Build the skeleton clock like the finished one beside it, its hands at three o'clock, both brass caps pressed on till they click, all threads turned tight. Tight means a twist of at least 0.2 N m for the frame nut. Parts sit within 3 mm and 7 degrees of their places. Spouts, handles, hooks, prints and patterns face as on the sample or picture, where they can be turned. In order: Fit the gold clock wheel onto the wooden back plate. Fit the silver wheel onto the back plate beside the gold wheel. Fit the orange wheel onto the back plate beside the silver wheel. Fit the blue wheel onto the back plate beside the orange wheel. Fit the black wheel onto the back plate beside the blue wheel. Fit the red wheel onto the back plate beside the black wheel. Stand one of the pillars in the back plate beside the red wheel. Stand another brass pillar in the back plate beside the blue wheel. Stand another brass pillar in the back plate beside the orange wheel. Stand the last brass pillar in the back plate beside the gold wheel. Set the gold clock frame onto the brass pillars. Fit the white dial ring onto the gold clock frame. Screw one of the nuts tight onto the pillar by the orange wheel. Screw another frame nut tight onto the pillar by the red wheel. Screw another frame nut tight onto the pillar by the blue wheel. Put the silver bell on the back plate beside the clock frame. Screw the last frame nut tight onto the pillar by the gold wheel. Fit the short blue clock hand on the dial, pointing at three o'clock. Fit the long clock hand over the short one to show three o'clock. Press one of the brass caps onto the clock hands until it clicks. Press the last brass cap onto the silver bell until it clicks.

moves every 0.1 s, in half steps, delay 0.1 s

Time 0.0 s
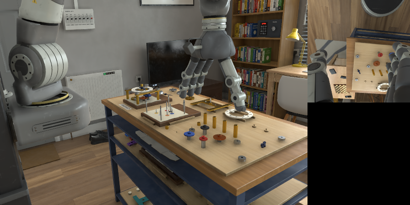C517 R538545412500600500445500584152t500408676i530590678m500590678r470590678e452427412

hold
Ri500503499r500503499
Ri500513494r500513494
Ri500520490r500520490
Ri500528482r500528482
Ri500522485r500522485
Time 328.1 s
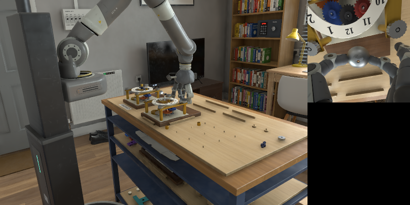C517 R537595560496600499474499596044t500464658i530594677m500531660r470595676e484452527

R500510500
R500510500
R500510500
R500510500
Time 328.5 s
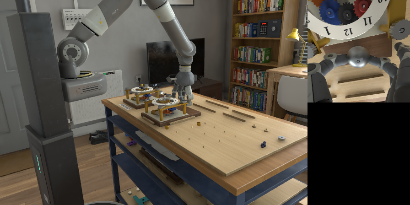C517 R537597560496600499474499596044t500464658i530594677m500531660r470595676e485453527

R500510500
R500508500
hold
hold
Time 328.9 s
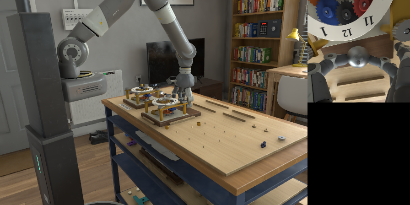C517 R537600560496600499474499596043t500464658i530594677m500531660r470595676e486454528

Rt500502499m500496498
Rt500501500m500499500
Rt500499502m500501500
Rt500498504m500503500
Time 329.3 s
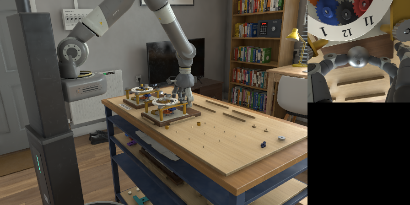C517 R537600560496600499474499596044t500464658i530594677m500532660r470595676e486454528

Rt500497506m500503500
hold
hold
hold
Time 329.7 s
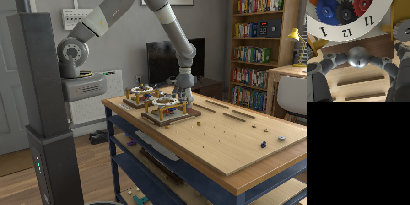C517 R537600560496600499474499596051t500461663i530594677m500535660r470595676e486454528

R500498500
R500496500
R500490500
R500476500
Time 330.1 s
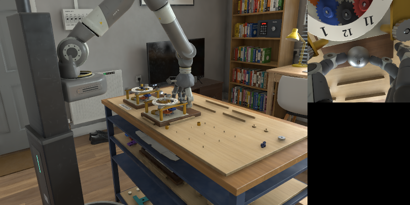C517 R537599560496600499474499596051t500461664i530594677m500535660r470595676e486454528

R500458500t500501497i500514493m500502503r500514493
R499436498i500520489r500517491
R500418500t500500498i500523486r500517490
R500410500500500500500i500516489r500516489
